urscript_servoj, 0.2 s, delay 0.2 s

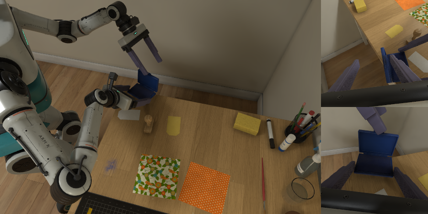R joints 22 68 -52 136 -163 50 54, 456 -191 53, 71 30 -63, 39 -92 -1, 109. L joints 53 -6 -38 78 44 -83 163, 557 -145 136, 25 -59 -76, -92 -39 0, 87. Torso joints 289. Camera 209 -818 846, 30 52 -80, 86 -51 -1
servoj([0.3851, 1.1790, -0.9081, 2.3694, -2.8480, 0.8676, 0.9431]) # right
rq_move(37) # right
servoj([0.9269, -0.1071, -0.6708, 1.3548, 0.7739, -1.4534, 2.8417]) # left
rq_move(82) # left
set_torso([0.289])

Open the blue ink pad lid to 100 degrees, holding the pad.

servoj([0.3981, 1.2047, -0.8520, 2.4025, -2.8294, 0.9616, 1.0143]) # right
rq_move(47) # right
servoj([0.9057, 0.0536, -0.5644, 1.6266, 0.8844, -1.6479, 2.8810]) # left
